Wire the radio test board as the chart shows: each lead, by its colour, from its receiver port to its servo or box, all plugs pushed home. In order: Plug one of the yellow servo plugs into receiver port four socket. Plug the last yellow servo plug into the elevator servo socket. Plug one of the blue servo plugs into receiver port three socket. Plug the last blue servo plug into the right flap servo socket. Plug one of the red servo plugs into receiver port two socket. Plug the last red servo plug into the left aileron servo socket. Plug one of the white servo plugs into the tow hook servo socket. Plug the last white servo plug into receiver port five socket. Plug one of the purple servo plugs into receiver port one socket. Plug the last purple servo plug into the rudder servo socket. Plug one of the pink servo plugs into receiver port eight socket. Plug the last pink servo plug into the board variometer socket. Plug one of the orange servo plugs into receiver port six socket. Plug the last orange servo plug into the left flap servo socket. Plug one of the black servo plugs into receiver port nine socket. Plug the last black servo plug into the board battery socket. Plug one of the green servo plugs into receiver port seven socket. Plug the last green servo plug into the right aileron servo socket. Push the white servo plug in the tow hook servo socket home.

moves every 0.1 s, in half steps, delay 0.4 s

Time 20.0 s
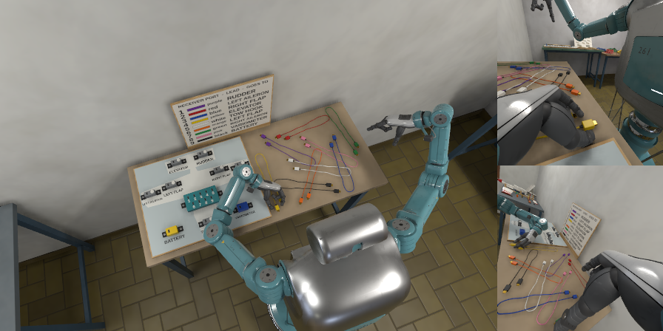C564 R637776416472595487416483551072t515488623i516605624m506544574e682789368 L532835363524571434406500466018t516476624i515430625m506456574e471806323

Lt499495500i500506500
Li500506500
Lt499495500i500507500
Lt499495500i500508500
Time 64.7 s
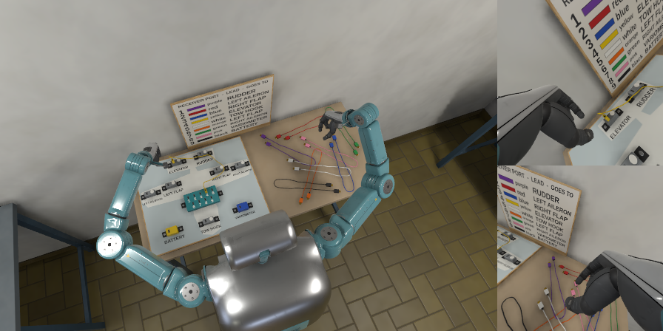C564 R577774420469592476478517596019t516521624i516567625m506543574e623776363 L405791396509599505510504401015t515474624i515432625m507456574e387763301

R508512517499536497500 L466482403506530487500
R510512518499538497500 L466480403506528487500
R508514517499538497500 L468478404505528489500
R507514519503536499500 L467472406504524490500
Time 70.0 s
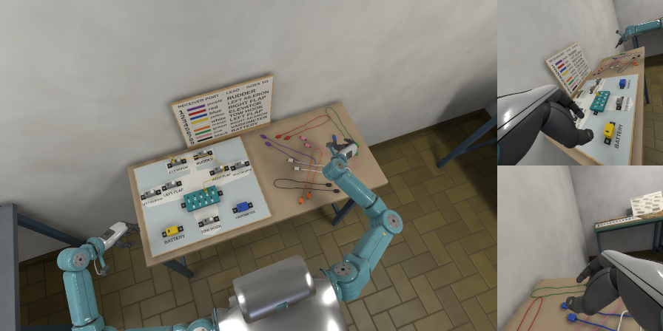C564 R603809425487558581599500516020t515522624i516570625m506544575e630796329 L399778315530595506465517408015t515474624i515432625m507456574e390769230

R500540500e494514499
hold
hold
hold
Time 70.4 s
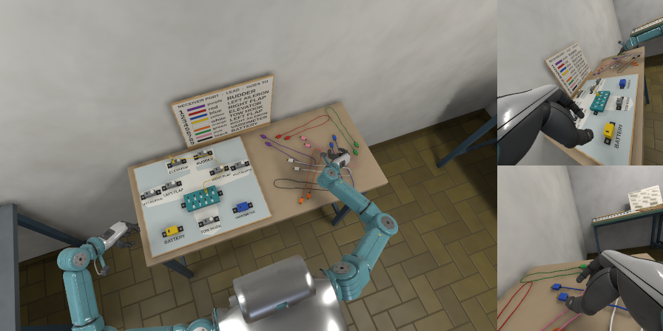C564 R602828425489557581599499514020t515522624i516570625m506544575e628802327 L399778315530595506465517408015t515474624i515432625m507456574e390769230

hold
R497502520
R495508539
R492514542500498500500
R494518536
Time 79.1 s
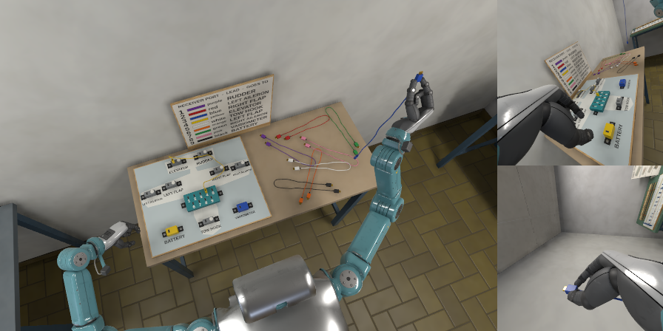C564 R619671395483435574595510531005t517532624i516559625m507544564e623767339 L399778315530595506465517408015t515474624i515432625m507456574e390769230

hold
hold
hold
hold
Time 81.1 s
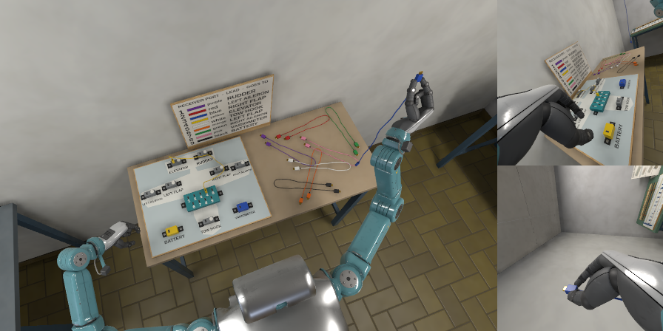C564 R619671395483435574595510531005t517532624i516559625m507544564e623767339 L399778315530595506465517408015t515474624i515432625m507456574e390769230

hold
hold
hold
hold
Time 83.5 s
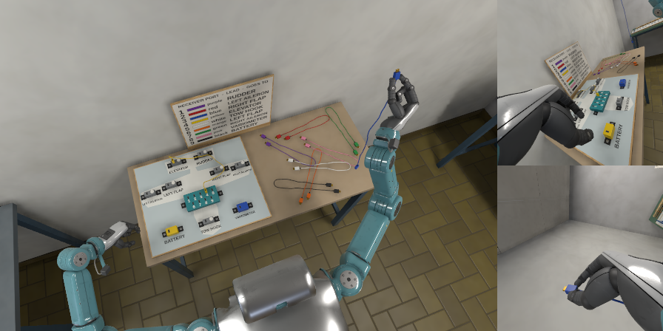C564 R603672398465447577592497539005t517532624i516559625m507544564e621765340 L399778315530595506465517408015t515474624i515432625m507456574e390769230

R450512512490490482500e493492503
R449514513492490483500
R449514513492490483500
R450516512489490484500
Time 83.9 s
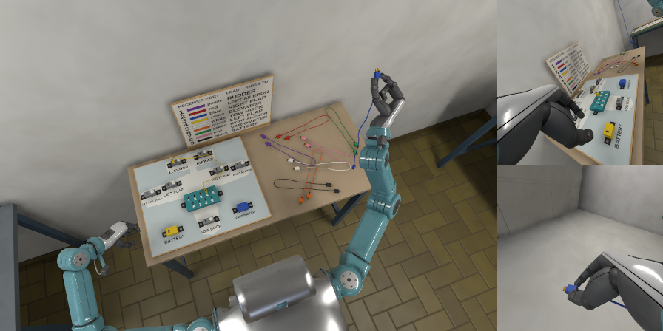C564 R593674401455456578588490546005t517532624i516559625m507544564e620764341 L399778316530595506465517408015t515474624i515432625m507456574e390769230

R450518512489490484500
R449520513490490482500
R449522513492490483500
R450522512492490483500
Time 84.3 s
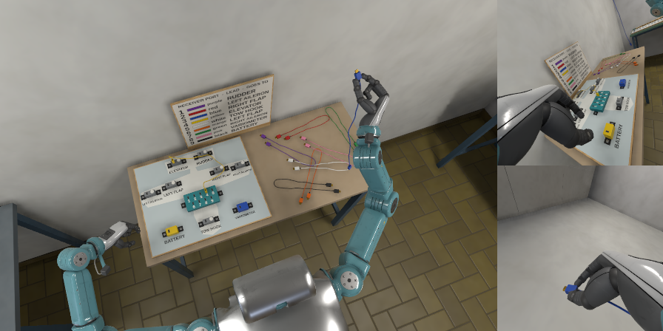C564 R580678404443470577582482554005t517532624i516559625m507544564e617763342 L399778316530595506465517408015t515474624i515432625m507456574e390769230

R450524512490492482500e491494504
R449524513490492482500e488490504
R448526512489490484500e484496507
R448528512489490484500e484496507
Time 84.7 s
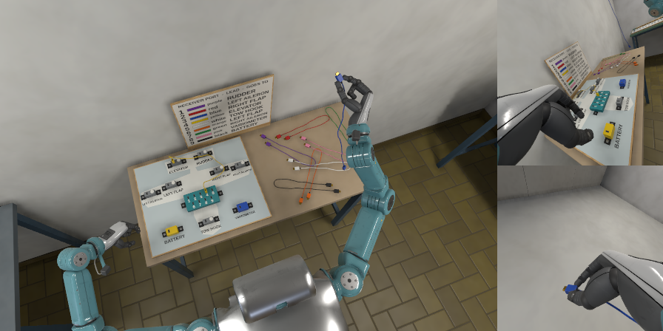C564 R569683407435483574575476561005t517532624i516559625m507544564e614762344 L399778315530595506465517408015t515474624i515432625m507456574e390769230

R449530513492490483500e484496507
R449530513492490483500e484500507
R449534513490490482500e481498507
R449534513490490482500e479496508
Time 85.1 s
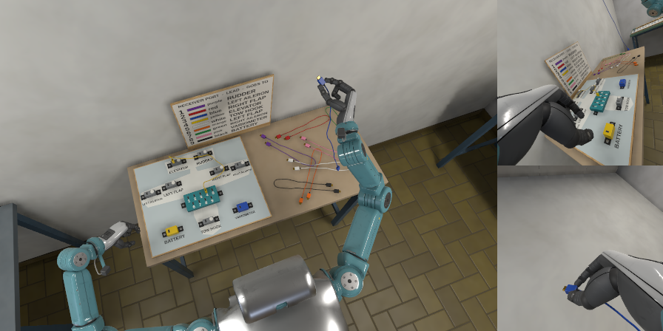C564 R559688409429496571569472567005t517532624i516559625m507544564e611761345 L399778315530595506465517408015t515474624i515432625m507456574e390769230

R448536512492490483500e479498508
R450538512492492483500e482496506
R462544504490494478500
R475548494492494471500
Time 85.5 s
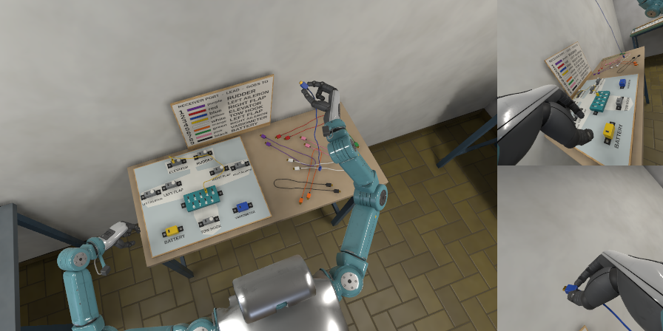C564 R546697412424512564558468575005t517532624i516559625m507544564e607760347 L399778315530595506465517408015t515474624i515432625m507456574e390769230

R480550490491494469500
R482550491492494467500t500507498m500500501
R479550492492494467500
R479550492491496466500
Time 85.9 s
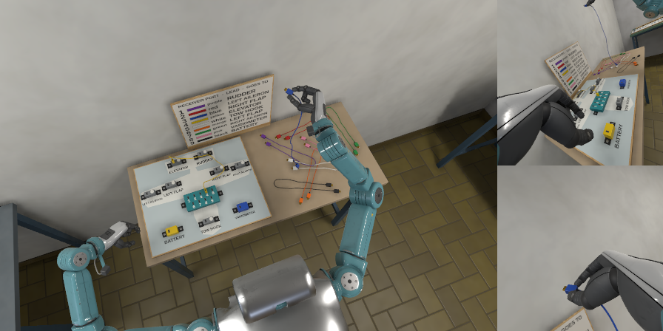C564 R538707413425529559549464580005t517532624i516559625m507544564e605760347 L399778315530595506465517408015t515474624i515432625m507456574e390769230

R480548490491496466500
R480546490492494467500
R478548491493494465500
R478548491492494464500
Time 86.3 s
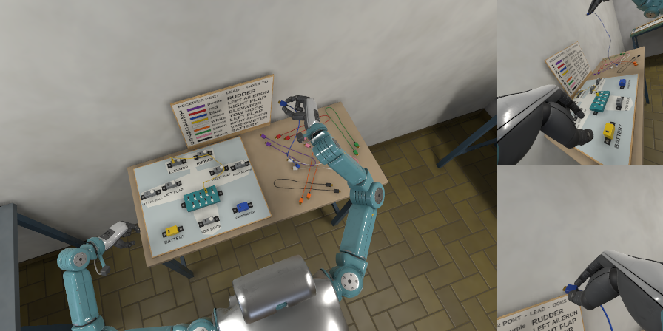C564 R534719411432550554536459584004t516533624i516559625m507544565e604759347 L399778315530595506465517408015t515474624i515432625m507456574e390769230

R478548491491496466500e485488502
R478550491491496466500e482486503
R476550492491494466500e479490503
R476550492491494466500e476492504
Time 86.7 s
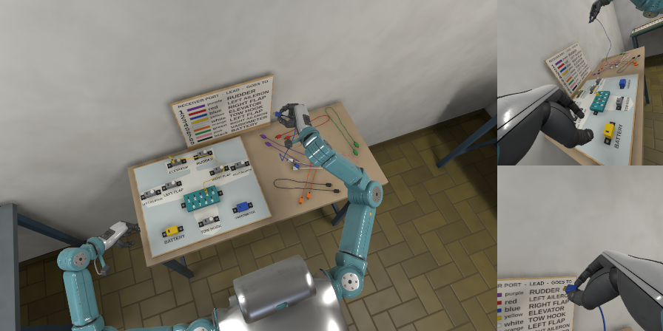C564 R530730409446569548522457588004t516533624i516560625m507544565e602758348 L399778315530595506465517408015t515474624i515432625m507456574e390769230

R478550491492494464500e474494505
R478554491492494464500e474496505
R475554491492496467500e469492504
R475552491492496467500
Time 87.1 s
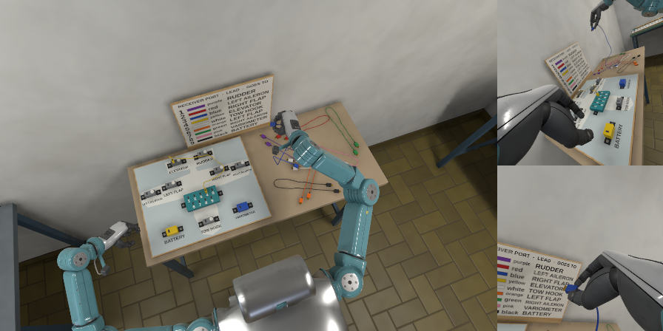C564 R525741407463584541508459591004t516533624i516560625m507544565e598756349 L399778316530595506465517408015t515474624i515432625m507456574e390769230

R476554490492494464500
R475558491492494464500
R473558490491496466500
R474560489492496467500
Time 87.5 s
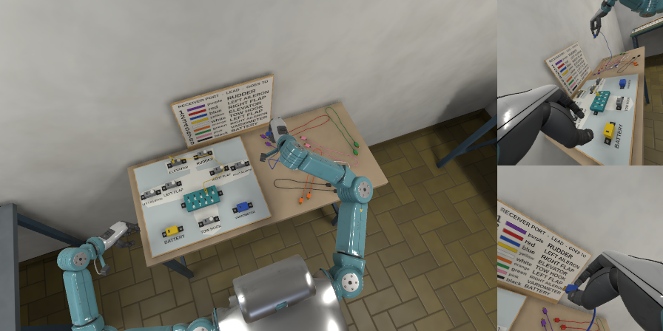C564 R521753404485593534495465593004t516533624i516560625m507544565e591755350 L399778315530595506465517408015t515474624i515432625m507456574e390769230

R474562489492494467500
R471564489491494466500
R470566488491494466500
R471568486492494467500
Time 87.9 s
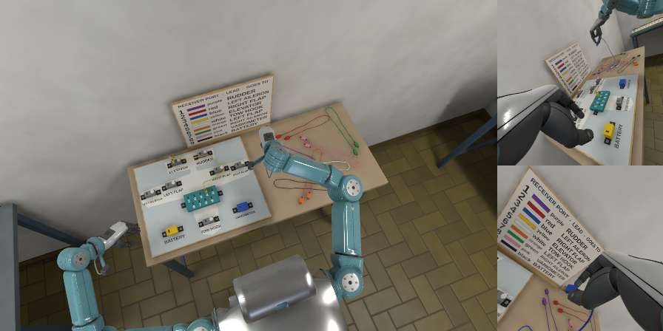C564 R517766402509596528483474595004t516533624i516560625m507544565e582755351 L399778315530595506465517408015t515474624i515432625m507456574e390769230

R471572486492496467500e448512496
R470578488492496467500e445516494
R466584486494496468500e441526492
R467582484495496471500e438530490
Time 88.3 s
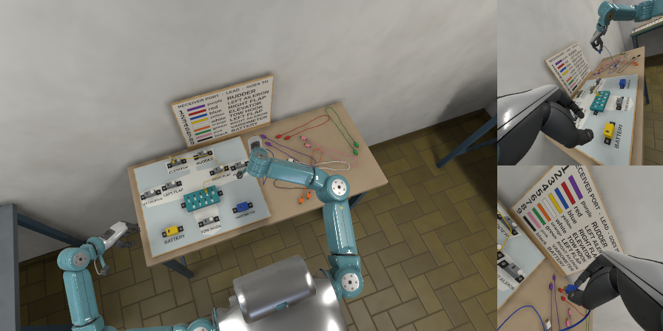C564 R512778400529593523474485595004t516533624i516560625m507544565e574757351 L399778315530595506465517408015t515474624i515432625m507456574e390769230

R479552489494496482500
hold
R500502500
hold
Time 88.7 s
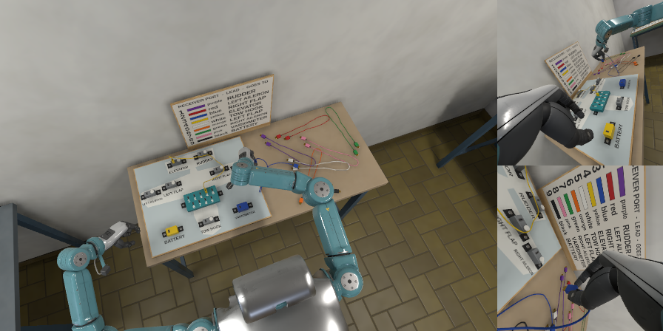C564 R505797396552583519469498595004t516533624i516560625m507544565e559763349 L399778315530595506465517408015t515474624i515432625m507456574e390769230

B500501500
B500507500
B500518500
B500531500
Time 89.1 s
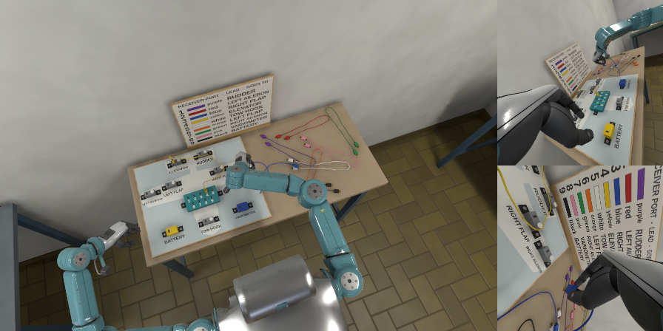C564 R504800396554582518468500595004t516533624i516560625m507544565e557764349 L399778315530595506465517408015t515474624i515432625m507456574e390769230

R494500499501500498500 B500543500
B500552500
B499558500
B499561500
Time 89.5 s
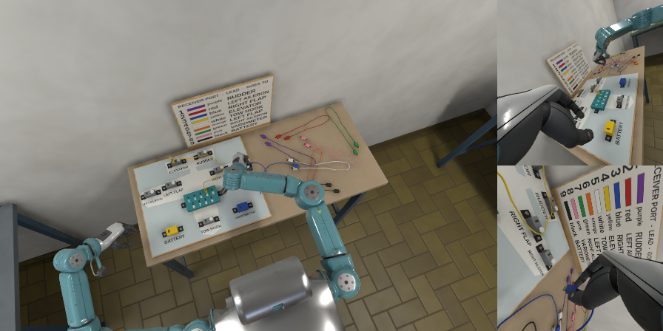C564 R498800394554583518468500595004t516533624i516560625m507544565e551764347 L393778313530595506465517408015t515474624i515432625m507456574e383769228

B500561500
B500558500
R502500501 B500553500
B500545500
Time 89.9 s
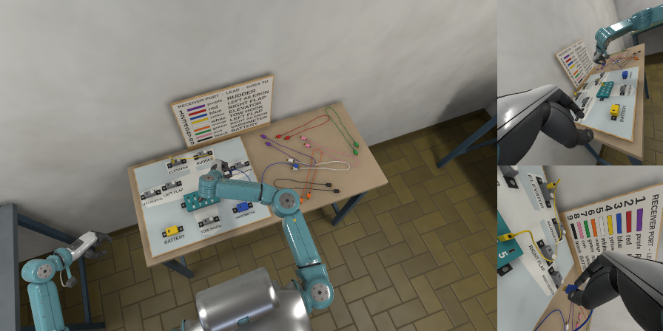C564 R474800385554582518468500595004t516533624i516560625m507544565e527764338 L369778305530595506465517408015t515474624i515432625m507456574e360769220

B499535500
B499523500
B500510500
hold
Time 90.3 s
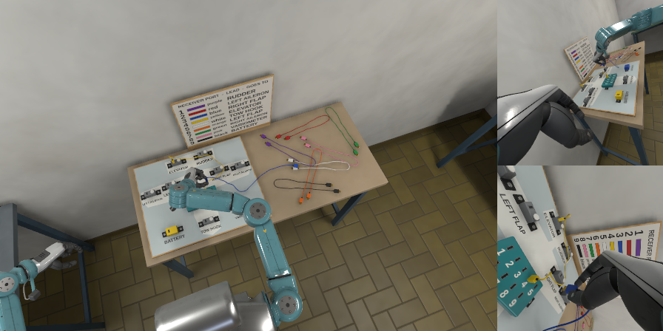C564 R451800377554582518468500595004t516533624i516560625m507544565e504764331 L345778297530595506465517408015t515474624i515432625m507456574e337769212

hold
hold
hold
hold
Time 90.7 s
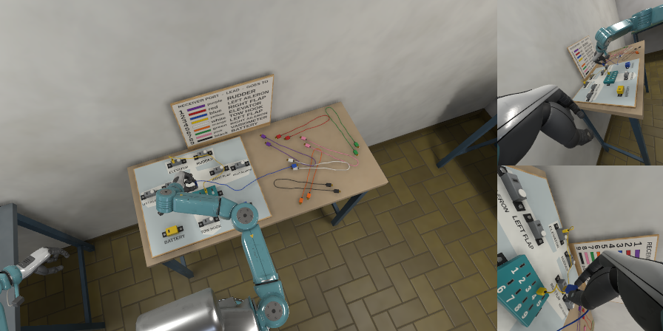C564 R445800375554582518468500595004t516533624i516560625m507544565e498764328 L340778295530595506465517408015t515474624i515432625m507456574e331769210

hold
hold
hold
hold
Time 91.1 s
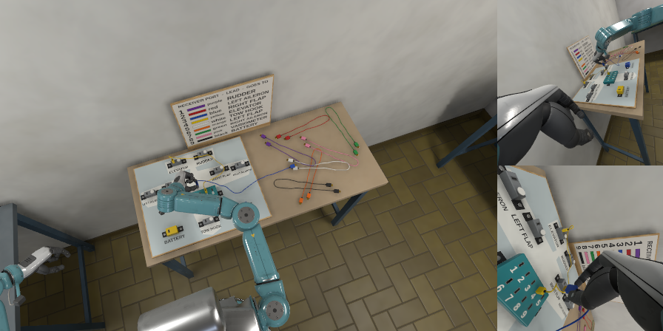C564 R445800375554582518468500595004t516533624i516560625m507544565e499764328 L340778295530595506465517408015t515474624i515432625m507456574e331769210

hold
hold
hold
R496540500
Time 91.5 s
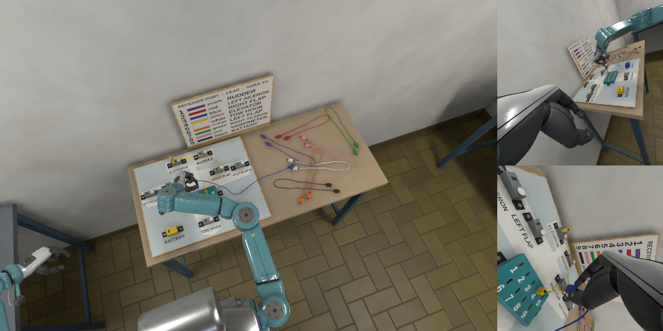C564 R445800375554582518468500595004t516533624i516560625m507544565e499764328 L340778295530595506465517408015t515474624i515432625m507456574e331769210

R493576500
R493580500
R494562499
R497548498
R500536500
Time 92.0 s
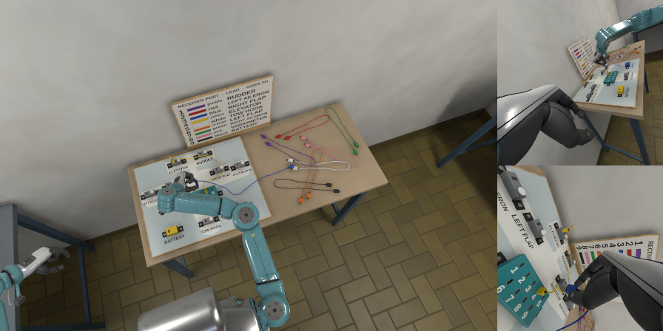C564 R445805375554582518468500595004t516533624i516560625m507544565e498769329 L340778295530595506465517408015t515474624i515432625m507456574e331769210

R500520500
hold
hold
hold
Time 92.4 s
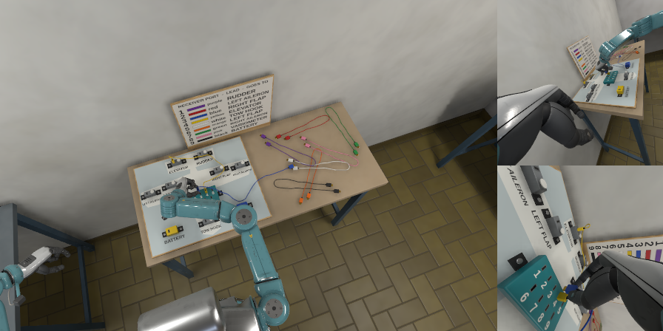C564 R444818375554582518468500595004t516533624i516560625m507544565e497775329 L340778295530595506465517408015t515474624i515432625m507456574e331769210

hold
R497506498
R495514497499498497500
R495516497
R498512499499500497500
hold
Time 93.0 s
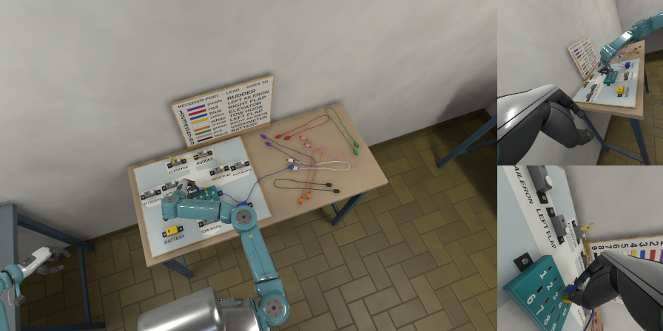C564 R444820375554582518468500595004t516533624i516560625m507544565e497775329 L340778295530595506465517408015t515474624i515432625m507456574e331769210

R500502500
hold
hold
R500502500
